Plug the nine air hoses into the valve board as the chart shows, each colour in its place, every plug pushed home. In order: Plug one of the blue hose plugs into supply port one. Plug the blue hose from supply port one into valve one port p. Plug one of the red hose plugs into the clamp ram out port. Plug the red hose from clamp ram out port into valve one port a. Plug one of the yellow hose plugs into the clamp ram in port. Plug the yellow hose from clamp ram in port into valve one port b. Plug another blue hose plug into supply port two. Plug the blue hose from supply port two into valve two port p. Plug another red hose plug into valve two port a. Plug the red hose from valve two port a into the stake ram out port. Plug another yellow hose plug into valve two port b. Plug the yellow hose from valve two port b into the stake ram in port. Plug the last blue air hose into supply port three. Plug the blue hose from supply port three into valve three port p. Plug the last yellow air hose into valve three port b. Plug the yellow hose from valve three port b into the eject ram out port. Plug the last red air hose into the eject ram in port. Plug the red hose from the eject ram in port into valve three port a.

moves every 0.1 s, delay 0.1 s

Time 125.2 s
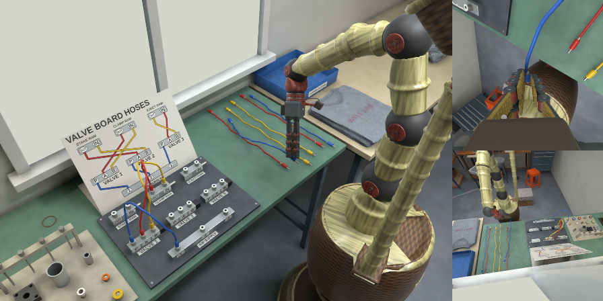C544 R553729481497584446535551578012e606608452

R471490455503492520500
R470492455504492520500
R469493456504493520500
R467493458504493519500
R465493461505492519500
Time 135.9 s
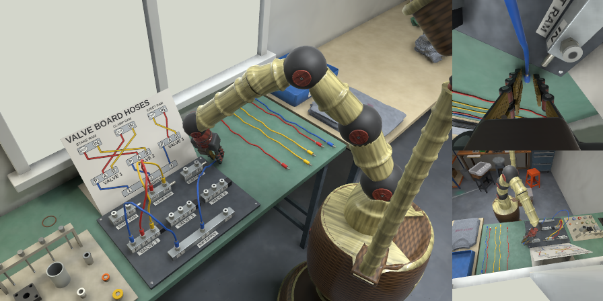C544 R486761508522590537406510532022e549631458

hold
hold
hold
hold
hold
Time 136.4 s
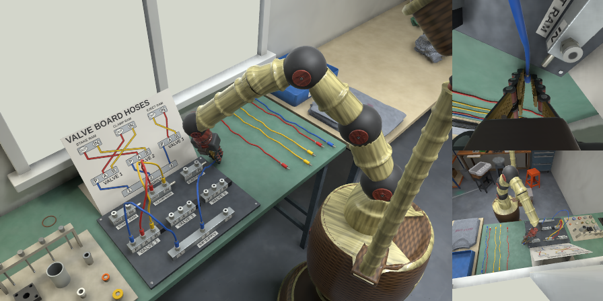C544 R486761508522590537406510532012e549631458

hold
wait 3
R502498500
hold
hold
hold
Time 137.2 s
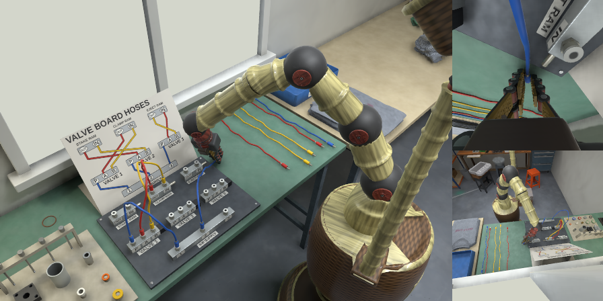C544 R486761508522590537406510532012e549631458

R501482500499502503500
R501465499497504507500
R501452496494506512500
R502451492492507514500
R498452486490508515500
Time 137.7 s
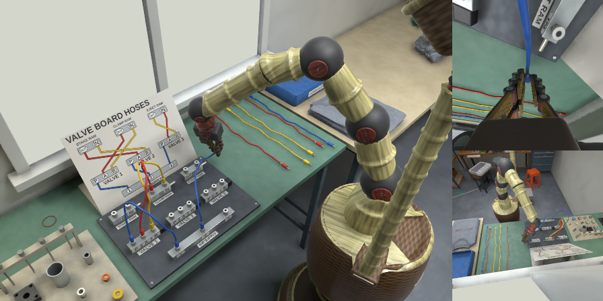C544 R486747507513594532407500537012e558624457

R495456481489508515500
R492462474489509515500
R490468468489509515500
R488475463488508515500
R487482459487508514500
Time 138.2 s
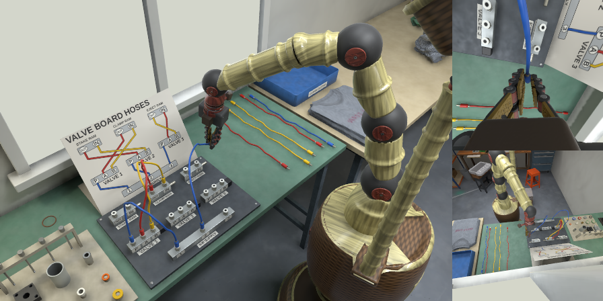C544 R483729496492598516415485551012e577613453

R486488457487508514500
R486493455486508514500
R487497455485508514500
R487500454485508513500
R488503454485508512500
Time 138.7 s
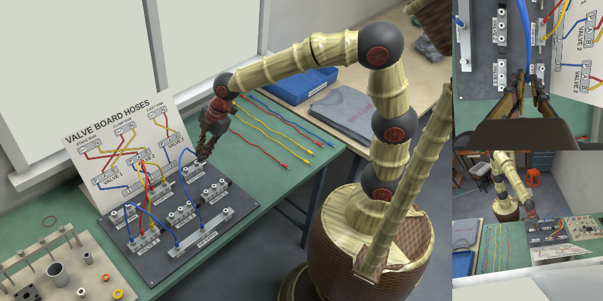C544 R475724472466594495430479569012e587610448

R487504453485508512500
R487506453484507512500
R487508454483507512500e494502497
R486511456483506512500e488504498
R483514458483506512500
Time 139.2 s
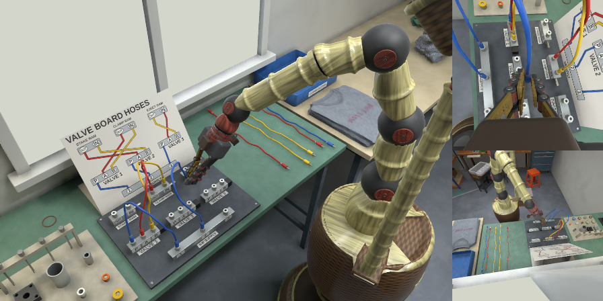C544 R467727448446581478445486582012e589610445

R478518466483506511500
R475521476484505510500
R479524489489503507500
R487525498494502504500
R495516501498501502500
